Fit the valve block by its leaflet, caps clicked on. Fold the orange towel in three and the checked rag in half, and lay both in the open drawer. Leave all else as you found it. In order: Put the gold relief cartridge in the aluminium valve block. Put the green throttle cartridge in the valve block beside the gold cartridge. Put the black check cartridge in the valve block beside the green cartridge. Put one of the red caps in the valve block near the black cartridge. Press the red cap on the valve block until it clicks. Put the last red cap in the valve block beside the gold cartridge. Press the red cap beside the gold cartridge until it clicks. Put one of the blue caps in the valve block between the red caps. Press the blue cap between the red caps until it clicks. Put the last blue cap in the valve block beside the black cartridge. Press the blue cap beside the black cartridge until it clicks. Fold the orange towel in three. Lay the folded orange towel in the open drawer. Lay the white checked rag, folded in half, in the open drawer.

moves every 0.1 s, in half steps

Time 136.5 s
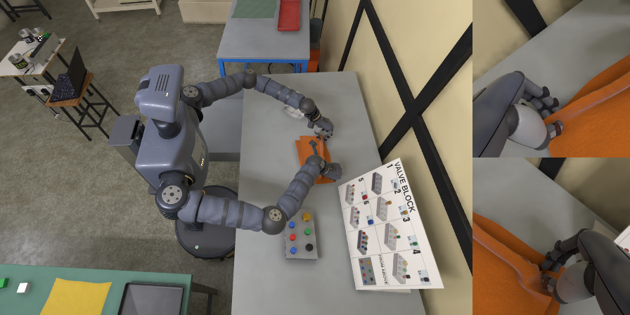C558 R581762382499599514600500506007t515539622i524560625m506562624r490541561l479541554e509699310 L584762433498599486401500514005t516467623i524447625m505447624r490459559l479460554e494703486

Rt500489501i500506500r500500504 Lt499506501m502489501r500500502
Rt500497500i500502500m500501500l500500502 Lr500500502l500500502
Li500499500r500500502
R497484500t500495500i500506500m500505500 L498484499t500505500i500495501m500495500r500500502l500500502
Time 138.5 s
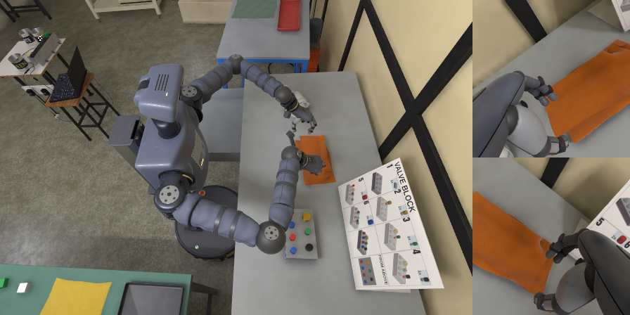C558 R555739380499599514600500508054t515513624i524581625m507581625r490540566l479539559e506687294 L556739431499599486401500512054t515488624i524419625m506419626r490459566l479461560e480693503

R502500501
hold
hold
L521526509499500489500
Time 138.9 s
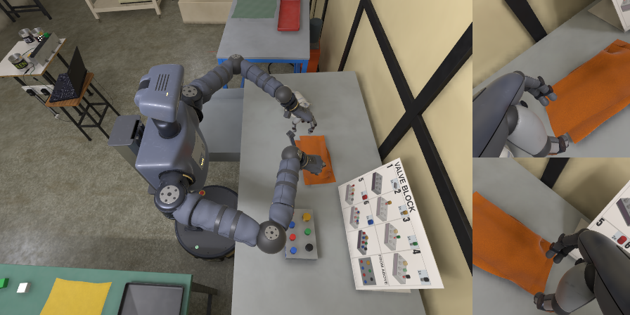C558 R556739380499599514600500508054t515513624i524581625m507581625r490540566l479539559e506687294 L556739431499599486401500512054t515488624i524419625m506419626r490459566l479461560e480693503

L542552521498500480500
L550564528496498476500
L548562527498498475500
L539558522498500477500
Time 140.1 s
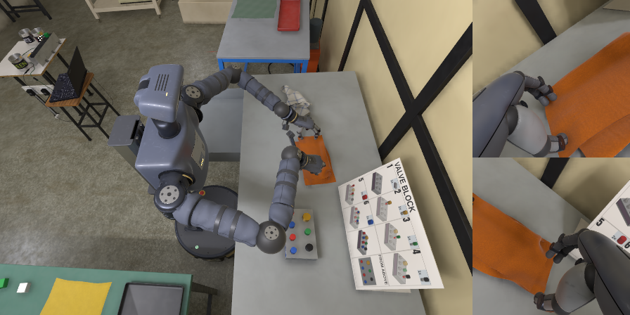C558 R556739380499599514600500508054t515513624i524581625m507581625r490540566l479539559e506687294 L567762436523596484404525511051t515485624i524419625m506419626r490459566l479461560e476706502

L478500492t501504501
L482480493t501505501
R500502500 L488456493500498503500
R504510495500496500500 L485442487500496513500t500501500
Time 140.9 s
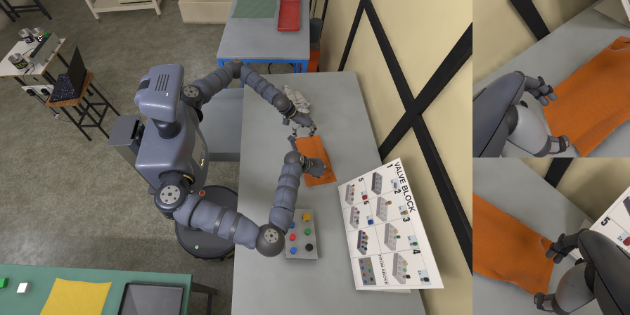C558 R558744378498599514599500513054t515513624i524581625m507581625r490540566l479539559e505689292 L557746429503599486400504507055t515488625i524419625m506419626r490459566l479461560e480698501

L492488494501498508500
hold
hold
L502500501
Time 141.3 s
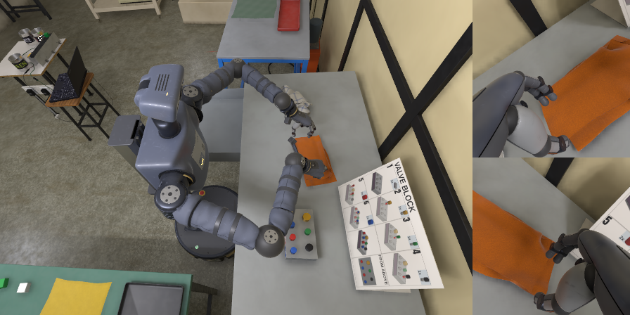C558 R558745378498599514599500514054t515513624i524581625m507581625r490540566l479539559e505690292 L556745429499599486400500506055t515488625i524419625m506419626r490459566l479461560e481697501

hold
R508516494503492500500 L510512510499498492500
R524544483510480500500 L526534532501494477500
R536566475514472499500e482536472 L536552545500490469500
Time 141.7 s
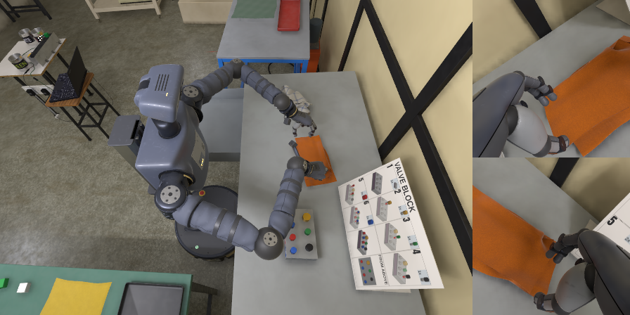C558 R560749376497599517598500521054t515513624i524581625m507581625r490540566l479539559e504693290 L559748432507599486400508504055t515488625i524419625m506419626r490459566l479461560e479699502

R537570474515472497500e485534480 L537558543498490467500
R526562480511480499500 L527556530499492476500e482530503
R512548489 L510552513e494520498
R503532497503498500500 L497538500
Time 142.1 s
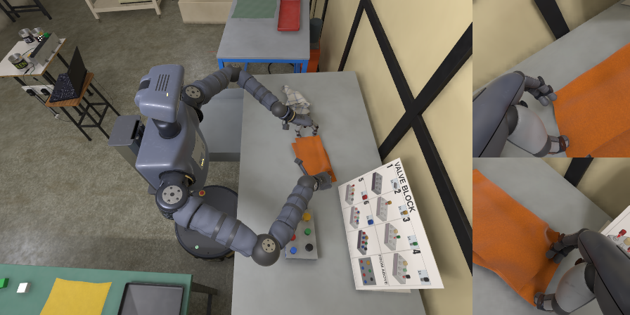C558 R566762372494597523594497535054t515513624i524581625m507581625r490540566l479539559e501699287 L565760438524596486403524499054t515488625i524419625m506419626r490459566l479461560e475705503

L488518495
L482504493
L481504492
Rm499501501 L479504491
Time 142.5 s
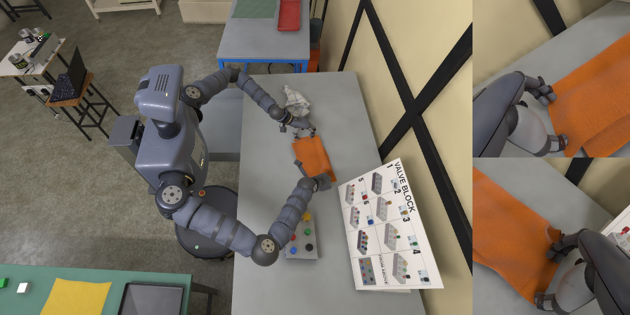C558 R566763372495597524594496535053t515513624i524581625m507581625r490540566l479539559e501700287 L562762437524596486403524499052t515486625i524419625m506419626r490459566l479461560e474706503

L481504492t501502499
L481502492t501503499
Rt501499500 L481502492
R498502499 L484490492t500503500
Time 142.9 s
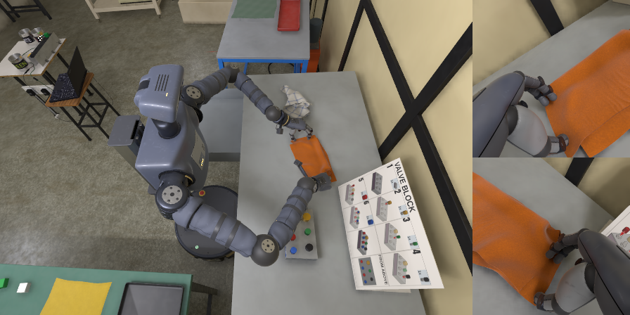C558 R566763373495597524593496535054t515513624i524581625m506581625r490540566l479539559e501700287 L558762435524596486403524499053t515487624i524419625m506419626r490459566l479461560e473707504

R498498499 L491470495t500503500
R492478504496504502500 L493452489499500507500t500501501
R478446508490512500500 L489444475499500520500t500499501
R466422513487516500500t499500500 L485442465500500528500
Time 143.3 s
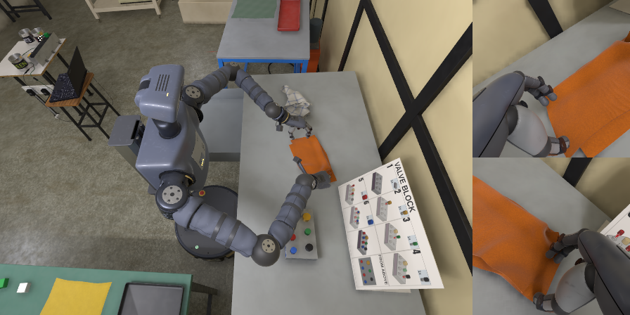C558 R564758373496598521595497532055t516512624i524581625m506582626r490540566l479539559e501697287 L555753432518597486402518498055t515489625i524419625m506419626r490459566l479461560e474703504

R463414514486520501500e512446507 L482444459500500531500t500499500
R470432511487516503500 L484458466500500526500
R485468506 L493478484500502513500
hold
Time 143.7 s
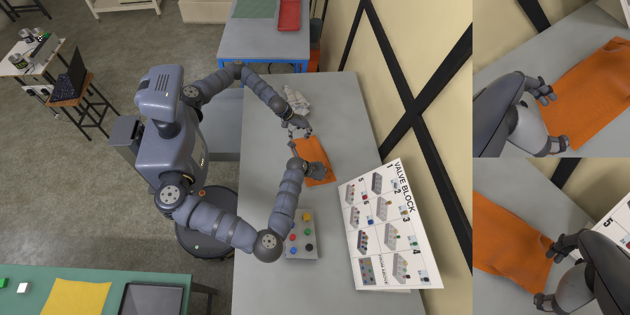C558 R558745375497599514598500522055t515512624i524581625m506582626r490540566l479539559e503689288 L552745426501599486400501499054t515488625i524419625m506419626r490459566l479461560e481699500

R500500500500500500500
hold
hold
hold
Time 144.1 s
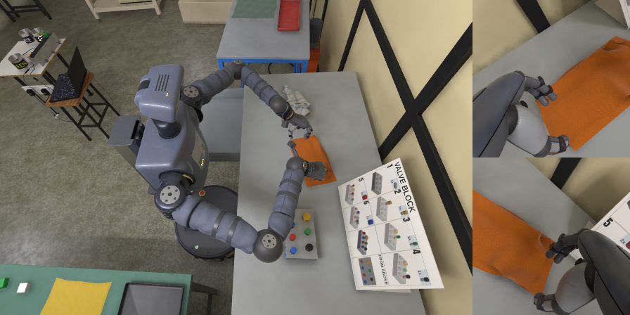C558 R558745375497599514598500522055t515512624i524581625m506582626r490540566l479539559e503689288 L552745426501599486400501499054t515488625i524419625m506419626r490459566l479461560e481699500

R504532508501486496500t500501500m501499499 L488532495500496497500m500501500e496506502
R505562512502474491500t501507500i500497500m500497499r500500499 L479562493501494493500t500494500i500503500m500503499l500500499
R504570511502474491500t500502500i500498500m500498500r499500500 L481570495501494493500t500498500i500502500m500502500l500501500
R504562508502484494500t500508500i500496500m500496500r500500499 L488562495499496494500t500492499i500504500m500504499l500500499
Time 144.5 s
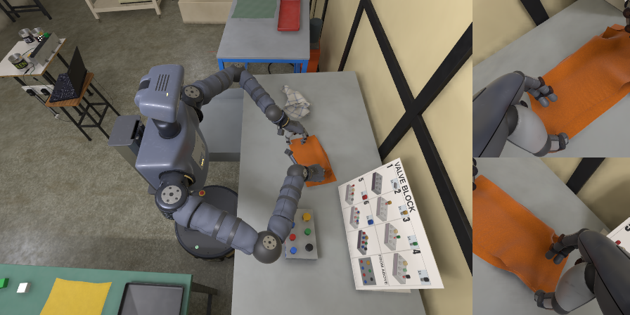C558 R559755377499599515594495535049t515516624i524579625m506580625r490540566l479539559e503695288 L549755425505599486400504496049t515485625i524421625m506421625r490459566l479461559e480703500

R501556506501492498500t500499500i500500501m500499500r499500500 L493554496t500501500i500499500m501500500l500500501
R499548502t500498500i500501500r500500501 L497548500500500497500i500499500m500499500
R500528500m500501500r500500501 L500530500
R500510500
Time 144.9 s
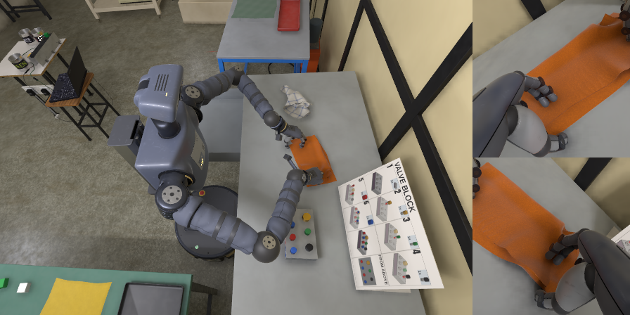C558 R559764378500599515592494538048t515516624i524579625m506578625r490540567l479539559e502700290 L548763425507599486400507495049t515484624i524421625m506421625r490459566l478461560e479707499

R500510500500500500500m500502501
Rt500503500i500496500m500497500 Lt500497500i500504500m500504500
Rt500505500i500495500m500496500 Lt500496500i500505500m500505500
Ri500495500m500496500 Li500505500
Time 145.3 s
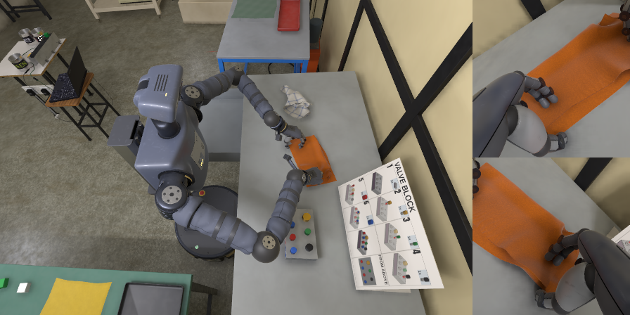C558 R559764378500599515592494539045t515516624i524576625m506576625r490540567l479539559e502700290 L548764424507599486400506495044t514483624i524424625m506424625r490459566l478461560e479707499

Ri500495500m500496500 Lt501496500i500505500m500505500
Ri500495500m500496500 L502508501t501496500i500505500m500505500
Rt500504500i500495500m500496500 Lt501495500i500505500
Ri500495500m500496500 Lt501500500i500505500m500504500
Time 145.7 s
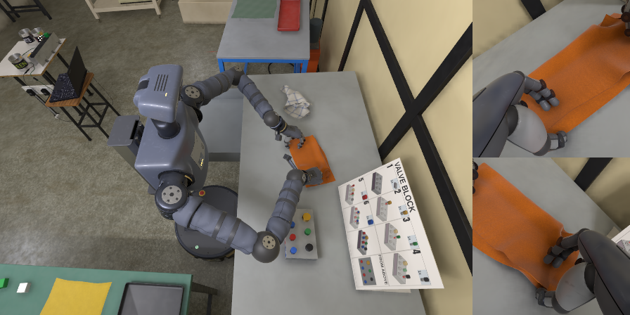C558 R559764378500599515592494539037t515519624i524570625m506572625r490540567l479539559e502700290 L548764424507599486400506495037t515482624i524430625m506429625r490459566l478461560e479707499

Rt500504500i500495500m500496501 Lt500501500i500505500m500504500
Rt500504500i500495500m500496501 Li500505500m500504500
Rt500504500i500495500m500496500 Li500506500m500504500
Rt500504500i500495500m500496500 Li500506500m500504500
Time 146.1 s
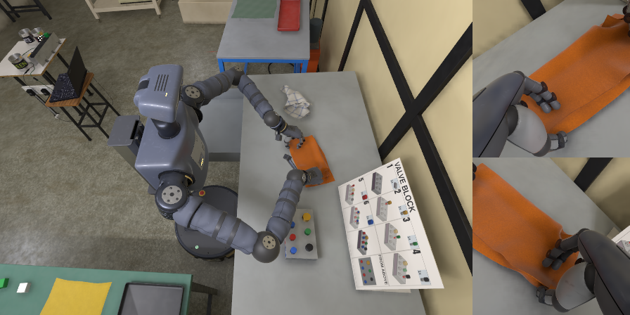C558 R559764378500599515592494539030t515521624i524563625m506568625r490540567l479539559e502700290 L548764424507599486400507495032t515482624i524437626m506433625r490459566l478461560e479707499

Rt500505500i500495500m500496500 Li500506500m500504500
Ri500495500m500496501 Li500506500m500504501
Rt500505500i500495500m500496501 Li500506500m500504501
Rt500505500i500495500m500496501 Li500506500m500504500
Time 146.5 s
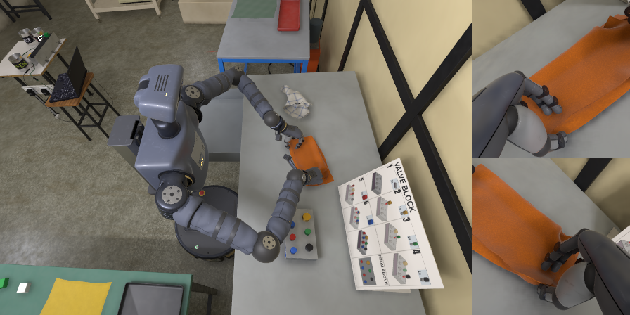C558 R559764378501599516592493539020t515526624i524557626m506564625r490540567l479539559e502700290 L548763424508599486400507495027t515483624i524444626m506437625r490459566l478461560e479707499

Rt500505500i500495500m500501500 Li500506500m500505500
Rt500505500i500494500 Li500506499m500505500
Rt500505500i500494500 Li500507498
Rt500506500i500493499 Lm500505500
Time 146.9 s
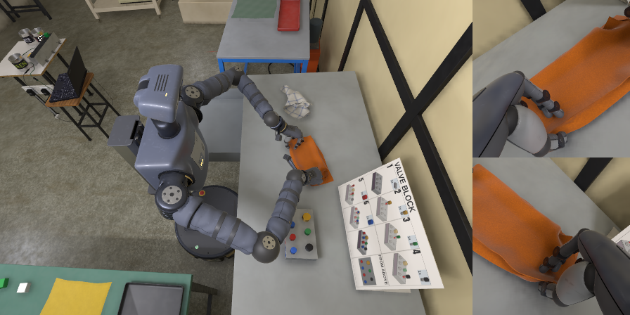C558 R559764378500599516592493539014t515530625i525552626m506564624r490540567l479539559e502701289 L548763424508599486400507495021t515483624i524452625m506442625r490459566l478461560e479707499

Rt500506500i499494498m500502501 Lm500505500
Rt500507499 Lm500502500
Rt500508499i499497499 Lt501487499i498501500m500502499l501500499
Rt500508499i499499500 Lt501479497i497504499m499506497r500500497l501500497
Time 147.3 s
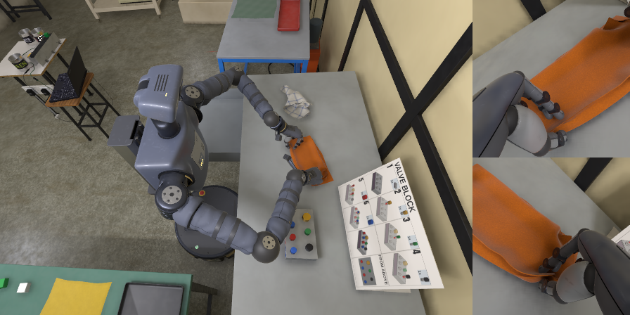C558 R559764378500599516592494539010t515533625i525551626m506565624r490540567l479539559e502700289 L548763424508599486400507495014t516477624i523454624m506444625r490459566l479461560e479707499

Rt500506498i498497499m500500501r500500499 Lt502474494i497508497m499510496
Rt501514495i497492497m500495499r500500497l500501499 Lt501480494i497509496m499510496r500500497l501500497
Rt502522492i496488495m499491497l501500497 Lt501481494m500508497r500500497l501500497
R501504498t503523491i496487495m499491497r500500497l501500497 L503502503500500503500
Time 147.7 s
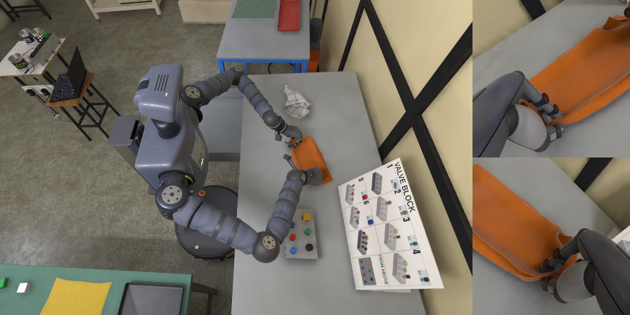C558 R559764378500599516592494539004t515537624i524550626m506561624r490540564l479539557e502701290 L548764424507599486400507495002t516470623i521454624m506452622r490460561l479461556e479708499

R507478498496500507500r500500497l501500497e511472509 L507476504501500508500r500500497l500500498
R513452500494500511500r500500497e515452513 L513450503500500513500t501481494i498510495m499505498r500499497l500500498
R510458503496500507500r500500497l500500498 L512456502m499505498l500500498
Rt502515495i498490496m500498500r500500497l500500498 L502482501500500503500r500499497l500499498
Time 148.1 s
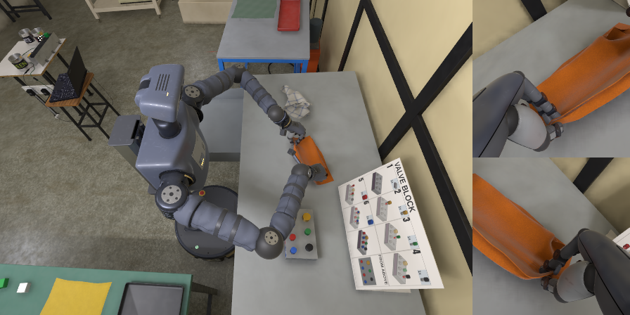C558 R561757378495599513592500539003t514537624i524550626m506559623r490540560l479539555e504694291 L550757425501599486400500495001t515469623i518452624m505454622r490459558l479461553e481704499

R498498499t502509498i499493498m500501501l500501498 L497498500t502481494m500505498
Rt502510497r500501497l500501498 Lr499499498l500499499
Rt502511497i497493498m500499500l500501498 Ll500499499
Ri497492497 Lr500499499
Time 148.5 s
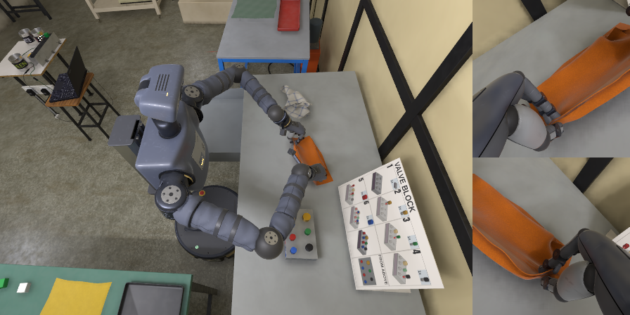C558 R561757378495599513592500539004t514537624i524550626m506561625r490541557l479540552e504694291 L550756425501599486400500495001t515469624i517453624m506454622r490458556l478459552e481703499

Rr500501499l500501499 Lr500499499l500499499
L502502501
Rr499501499l500501499
Rm500497499r499501499 L500500500
hold
Rr500502499
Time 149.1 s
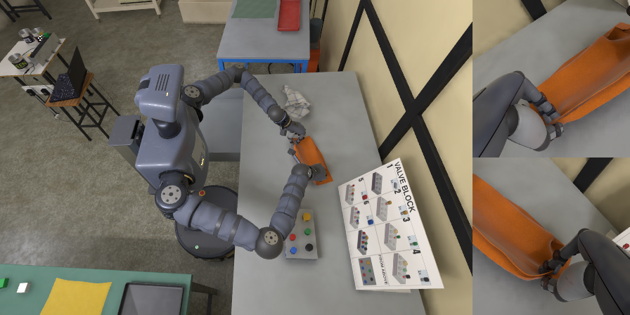C558 R561757378495599513592500539003t514537624i525549625m506561625r490542556l478542551e504694291 L550757425501599486400500495001t515469624i517453624m506454622r490457556l478458551e481703499

R503480500 L504480501
R512446502 L512446505
R519420502 L516422503
R517414501 L517414501e515464497
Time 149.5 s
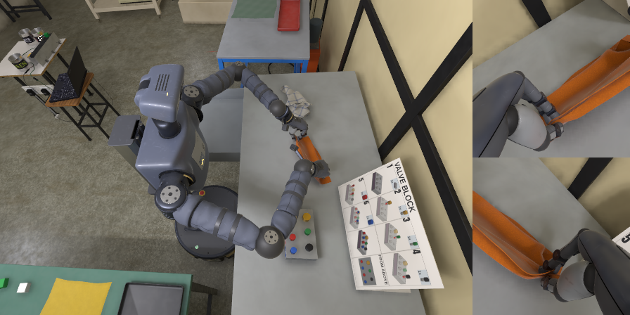C558 R563747379495599513592499539003t514537624i525549625m506561625r490543555l478542550e505689291 L552747425501599486400500495001t515469624i517453624m506454622r490457556l478458551e482700499

R510416488499502502500 L513416487e523462491
R500420469e490454474 L505420468500504500500
R483434445500506500500 L492434444502506501500
R465452422500510500500 L480452424502508501500
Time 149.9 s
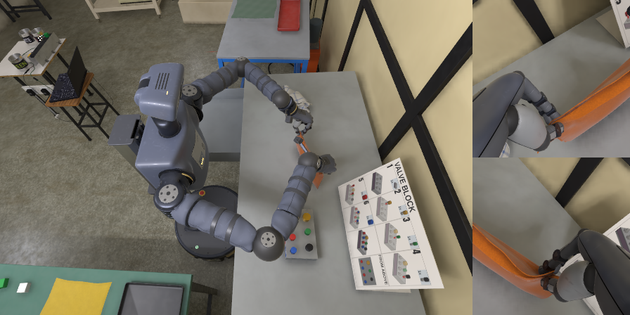C558 R563730372495599513593500536003t514537624i525549625m506561625r490543555l478542550e503680286 L553730419500599486400500498001t515469624i517453624m506454622r490457556l478458551e488692496

R454472408500510500500t502512496i497492497 L473470413500510500500
R452478407500510500500e441484418 L471478409500512500500
R451482405500510500500t502514495i497491496m500496498 L468482409500510500500
R450482407499510502500t503517494i496490496m500495498 L466482410500510500500
